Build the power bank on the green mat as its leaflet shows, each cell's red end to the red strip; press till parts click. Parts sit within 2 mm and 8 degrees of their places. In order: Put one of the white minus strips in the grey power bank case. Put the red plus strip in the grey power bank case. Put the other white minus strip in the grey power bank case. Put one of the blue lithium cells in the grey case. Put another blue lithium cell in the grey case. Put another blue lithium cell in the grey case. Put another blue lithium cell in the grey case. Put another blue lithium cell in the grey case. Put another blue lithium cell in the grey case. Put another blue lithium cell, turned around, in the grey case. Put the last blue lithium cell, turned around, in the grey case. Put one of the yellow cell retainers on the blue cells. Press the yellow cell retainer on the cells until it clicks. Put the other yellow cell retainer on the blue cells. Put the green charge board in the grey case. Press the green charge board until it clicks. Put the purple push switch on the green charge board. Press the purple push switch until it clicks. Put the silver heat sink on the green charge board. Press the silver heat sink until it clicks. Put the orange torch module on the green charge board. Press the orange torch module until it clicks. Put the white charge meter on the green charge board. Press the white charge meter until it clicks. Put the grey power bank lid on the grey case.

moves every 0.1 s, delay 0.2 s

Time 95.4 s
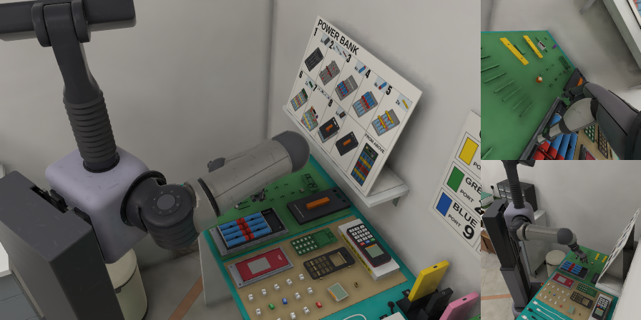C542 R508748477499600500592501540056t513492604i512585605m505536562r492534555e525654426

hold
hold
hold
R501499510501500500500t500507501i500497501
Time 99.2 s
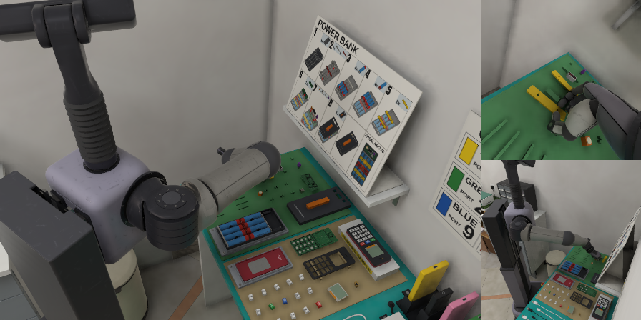C542 R511763513492598516589500545005t515525590i515550591m505536562r492534555e512673440

R499489499m500500497r500500498
R499480497r500500498
R496472485i501494498m500500497r500500498
R493469471500501500500
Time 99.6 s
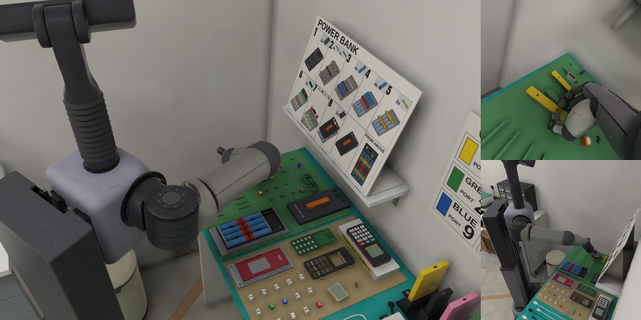C542 R511760513492598516589500545005t515525590i516550592m505536558r492534552e513670439

R490475456i500494497m500500497r500500498e524474477
R488484447499501500500e525482473
R487492441499502500500
R486497440m500501498r500501498
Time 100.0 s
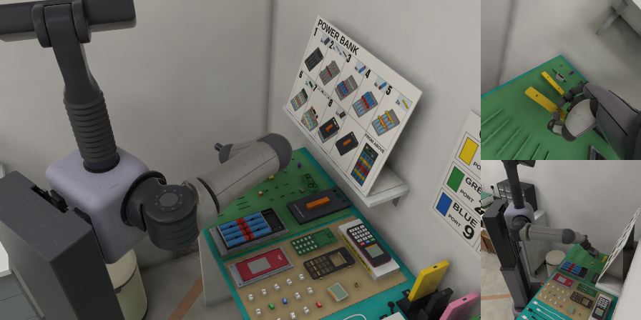C542 R509752502492598516590500544005t515525591i515549592m505537555r492534550e521661432

R486499439500502500500
R486499439
R486500439500502500500
R486500440r499501499e512504476
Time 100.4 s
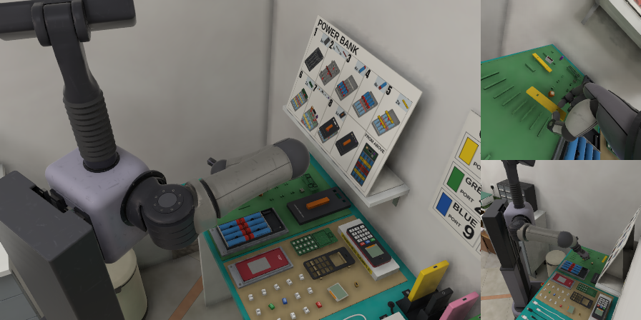C542 R504750481492598516591500542005t515525591i515549592m505537553r492535548e528658422

R486501442499502499500e511508477
R487502446
R489506457499501500500
R492508470
